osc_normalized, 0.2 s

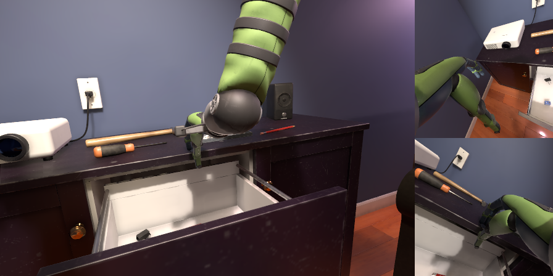R 635 -477 797, 38 -39 -84, 59 -59 55, 45, tips 15 12 147, 23 71 144, 6 73 144. L 670 -69 1055, 0 0 -100, -100 0 0, 118, tips 15 27 141, 23 -110 144, 6 -110 144. Camera 364 0 965, 43 -87 -23, -90 -42 -7

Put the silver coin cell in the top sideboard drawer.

[0.005, -0.008, 0.010, 0.000, 0.000, 0.000, 0.35, 0.000, 0.015, 0.002, 0.001, -0.011, -0.005, 0.000, -0.009, -0.003, 0.000, 0.000, 0.000, 0.000, 0.000, 0.000, -1.00, 0.000, 0.000, 0.000, 0.000, 0.000, 0.000, 0.000, 0.000, 0.000]
